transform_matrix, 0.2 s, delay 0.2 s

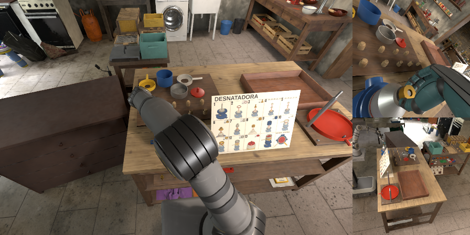R 499 155 196, 0 0 -100, 60 -80 0, 21, tips 13 22 104, 19 56 105, 4 56 105. Base. Head -6 49. Camera 18 153 741, 66 -7 -75, -10 -99 0
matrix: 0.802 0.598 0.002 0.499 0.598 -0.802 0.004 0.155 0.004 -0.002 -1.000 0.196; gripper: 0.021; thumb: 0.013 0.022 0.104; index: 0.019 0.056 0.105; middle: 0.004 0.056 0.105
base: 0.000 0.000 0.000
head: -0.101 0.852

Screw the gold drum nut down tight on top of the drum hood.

matrix: 0.877 0.481 -0.002 0.498 0.481 -0.877 0.000 0.154 -0.001 -0.001 -1.000 0.197; gripper: 0.006; thumb: 0.013 0.041 0.098; index: 0.018 0.044 0.101; middle: 0.003 0.048 0.102
